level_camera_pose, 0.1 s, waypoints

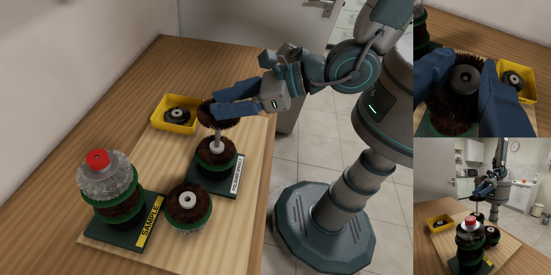R 32 328 415, -85 47 23, 25 -2 97, 33. Camera 1443, 1 74 67, 100 -1 0
R508582354415547523525498597033

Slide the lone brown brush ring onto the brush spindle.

R508595354415548523525498597026
